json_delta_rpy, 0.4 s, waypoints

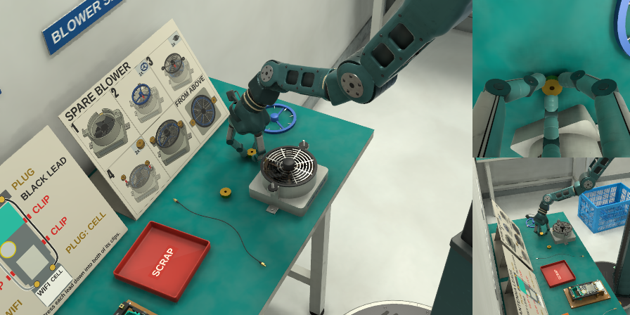R 514 120 17, 0 0 -100, -59 -81 0, 20, tips 0 -17 152, 16 10 152, -16 9 152. Camera -400 712 1076, 61 -36 -70, -57 -82 -7

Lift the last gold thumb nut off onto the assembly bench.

{"arm": {"position": {"x": 0.0, "y": -0.1, "z": -0.4}, "grip": 0.16, "thumb": {"thumb_x": 0.0, "thumb_y": -3.3, "thumb_z": 0.0}, "index": {"index_x": 2.0, "index_y": 1.6, "index_z": 0.3}, "middle": {"middle_x": -1.9, "middle_y": 1.5, "middle_z": 0.3}}}
